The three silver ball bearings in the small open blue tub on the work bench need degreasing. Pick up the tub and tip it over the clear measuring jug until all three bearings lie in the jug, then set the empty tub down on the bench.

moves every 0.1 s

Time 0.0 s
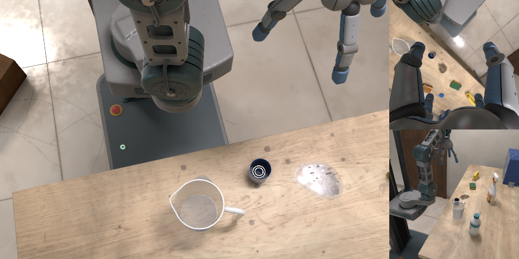C571 R549645342500600500597500524160t500407658i593500658m500593658r407500658e488618345

Rt500501500i499500500m500499500
Rt500508501
Rt500522505i482500506m500484505
Rt500524505i482500506m500483505
Rt500522502i482500505m500485504
Rt500515499i481500503m500490501
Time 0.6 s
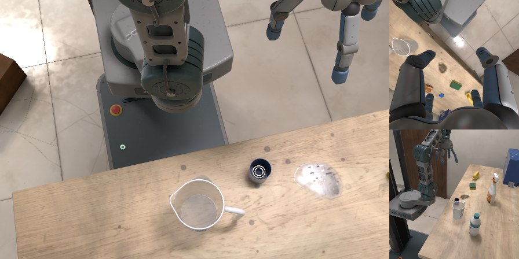C571 R549645342500600500597500524126t500433663i576500663m500578662r407500658e488618345

Rt500512498i481500503m500493501
Rt500512497i481500501m500493500
Rt500511496i481500500m500493500
Ri481500499m500494500
Ri482500498m500494499
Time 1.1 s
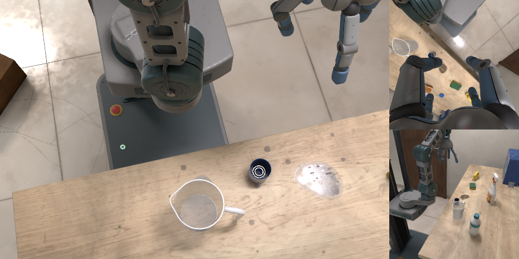C571 R549645342500600500597500524096t500452658i548500665m500567663r407500658e488618345

Rt500501500i482500497m500494499
Ri482500496m500494499
Ri482500495m500494499
R500507500501501500500i483500494m500494499
R501519500502504501500i483500493m500494498
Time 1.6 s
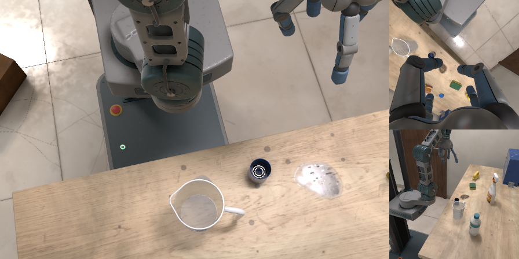C571 R549646342500600500597500523086t500453658i521500659m500558661r407500658e487618344

R501535500503507502500i484500492m500494498
R502549502503510502500i484500492m500495498
R501546502501510501500i485500491m500494498
R500532501499507501500i486500490m500495498
R499521501498504500500i486500489
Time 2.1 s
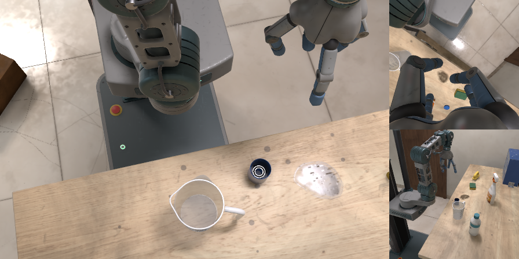C571 R549666343497600503600503509077t500453658i497500647m500549658r407500658e481618343

R499518501498503500500i487500488
R499518501498504500500i488500488
R500518500498504500500i489500488e498499493
R501518500498504500500i492500490e501497490
R498517499496503500500i495500492e506499494
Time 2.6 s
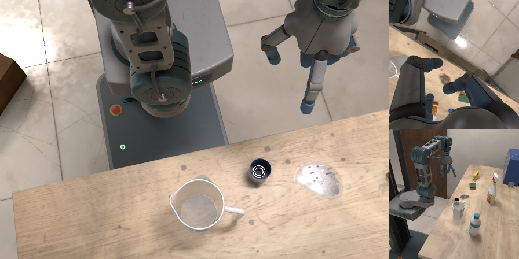C571 R549677343496600500600504501076t500453658i480500630m500547657r407500658e480618341

R497516500495503500500i497500494
R497517500495503501500i498500494
R497518499495503501500i499500494
R497518499495503501500i499500495
R497518499495502501500i499500495
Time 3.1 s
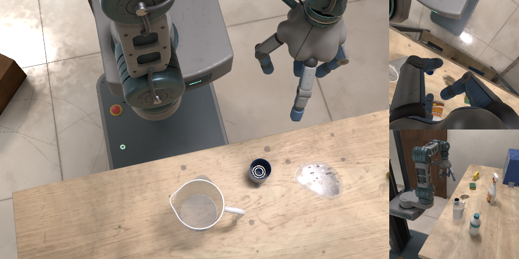C571 R547686342495599491600505495076t500453658i476500620m500547657r407500658e482618341

R495527497490503501500i499500494
R490539493482504502500i499500494
R487543489475503502500i500500494
R487537487473501502500i500500494
R488529486473499501500i500500494e525505525
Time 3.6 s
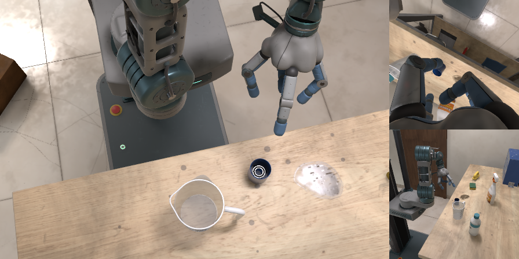C571 R542705337491590458599504489076t500453658i475500612m500547657r407500658e490619345

R488523486473497500500i500500494
R488517487474495500500i500500494
R490513487475494501500i500500494
R492509488479495501500i501500494
R494504491485497500500i501500494
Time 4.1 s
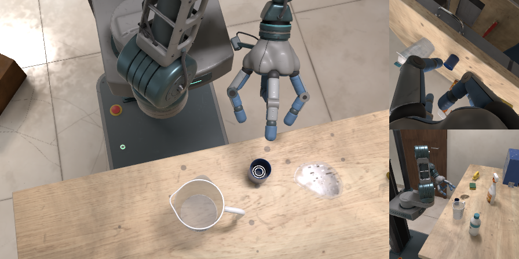C571 R537713328497562421600500496076t500453658i476500603m500547657r407500658e502624362

R496502495492498500500
R498501498
hold
hold
R500501499
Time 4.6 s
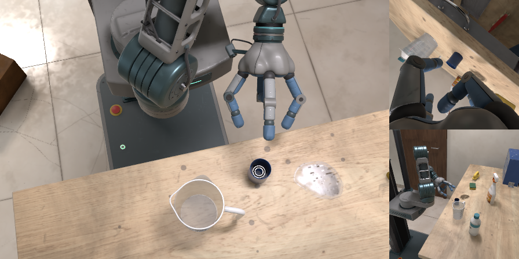C571 R536713327498556417600500498076t500453658i476500599m500547657r407500658e503625365

R500507491
R499514480
R497519472500501500500
R497522468
R498522468
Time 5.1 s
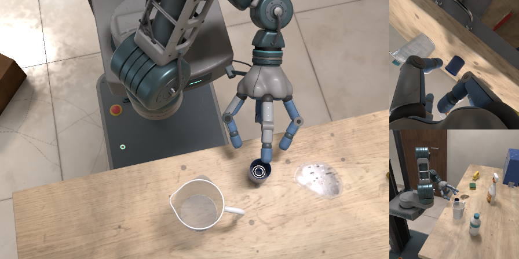C571 R536721316497555417600500497076t500453658i476500599m500547657r407500658e506628364

R499520471
R499515478e503509493
R499509486e498507494
R499504493
hold
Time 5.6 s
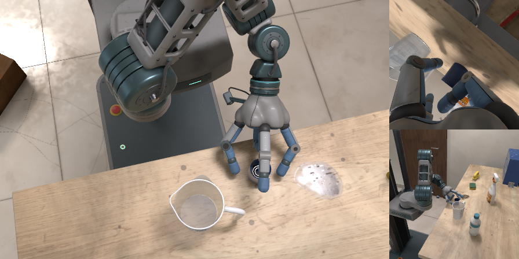C571 R535728306497556417600500497076t500453658i476500599m500547657r407500658e509632361

hold
hold
Rt500511500m500491500
Rt500514500m500495502
Rt500514500m500495502
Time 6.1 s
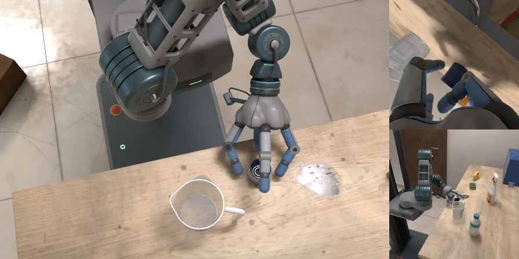C571 R535728306498556417600500497062t500462658i476500599m500542658r407500658e509632361

Rm500494502
Rm500494501
Rm500493501
Rm500491500
Rm500491499
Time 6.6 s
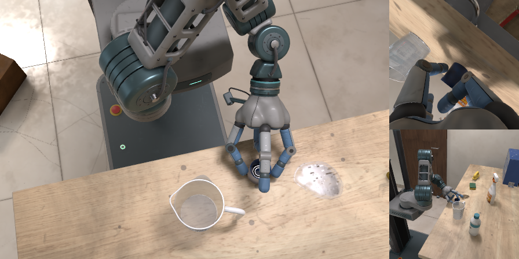C571 R535728306498556417600500497046t500469658i476500599m500534660r407500658e509632361

Rm500490498
Rm500490498
Rm500489497
Rt500502499m500489497
R500498499t500504498m500488496
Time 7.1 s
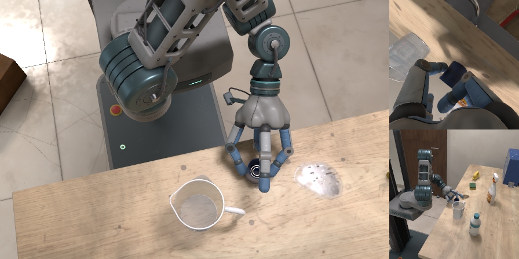C571 R535728306498556417600500497040t500467658i476500599m500526659r407500658e509632361

R502487496501499500500t500507497m500487495
R504475492500497499500t500510497m500487495
R507469487499493498500t500512496m500487494
R508470484499490497500e470486483
R505481488499493497500e478493489
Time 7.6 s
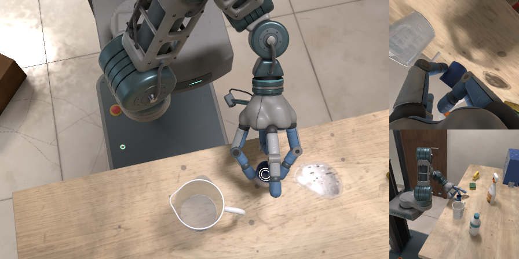C571 R539716301507556417600498507038t500469657i476500599m500526659r407500658e499625354

Re492500498
hold
hold
R504488489499494496500
R508474477499487491500e460490483
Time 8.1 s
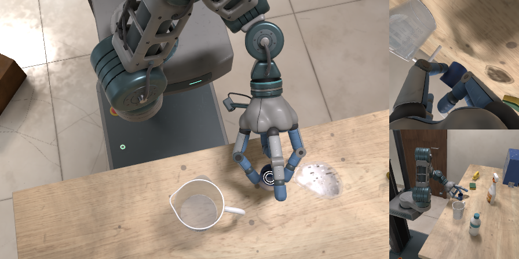C571 R540713298513555417599494512038t500469657i476500599m500526659r407500658e495624352

R505465467500484485500e436488479
R498460464501484480500e423488482
R484459469502485476500e410489493
R469463478505487474500e404491510
R457471492507490474500e412495527
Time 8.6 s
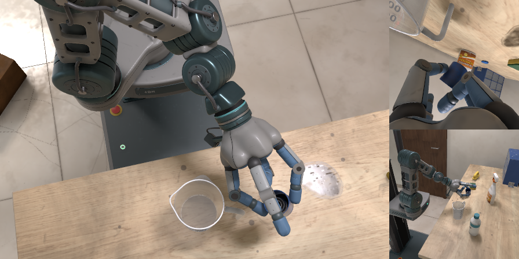C571 R537694282552546428584460535038t500469657i476500599m500527659r407500658e454618346

R455479503509493475500e429499541
R458487511511495477500e452501547
R461490514513496478500e475500544
R467492514512497480500e491499530
R475493511509498484500e499500515
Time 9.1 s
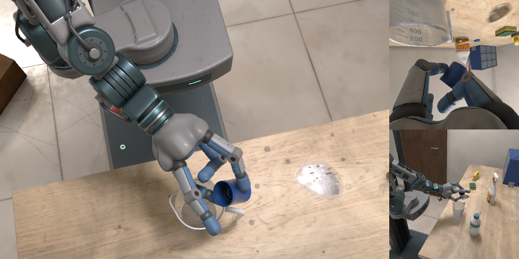C571 R516686287573533441558424529038t500469657i476500599m500526659r407500658e432618366

R486495506506498490500
R494497503503499495500
hold
hold
R500500500501500499500
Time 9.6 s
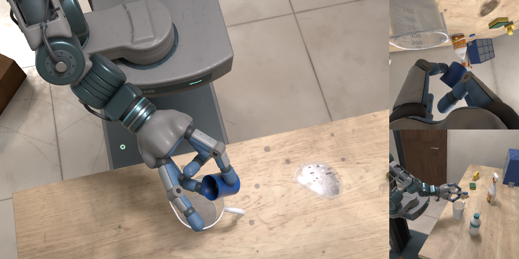C571 R512685289577530443550417525038t500469657i476500599m500526659r407500658e432618367

R501500500505502494500
R502500499511504487500
R502500499515506481500e507505490
R502500499516506478500e509509488
R501500501516505477500e508512485
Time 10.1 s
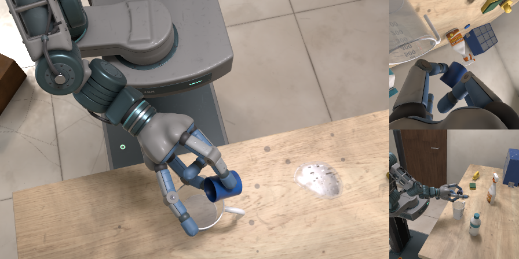C571 R513685288579522442529404503038t500469657i476500599m500526659r407500658e435620363

R501501498515504477500
R499502497514503479500e503513478
R498501498512502482500
R498499499509502486500
R499500498508501489500
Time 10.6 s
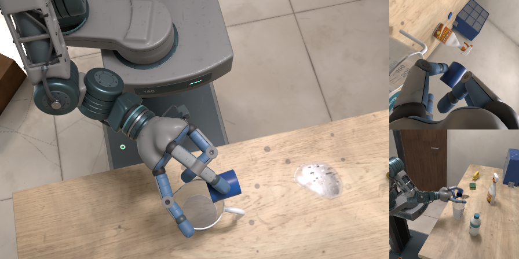C571 R512685287580508441494403478038t500469657i476500598m500526659r407500658e437626354

R499500499507500490500
R498500499507500490500
R498500498507501491500e500508493
R498500498507501491500
R498500500508500491500e499508497
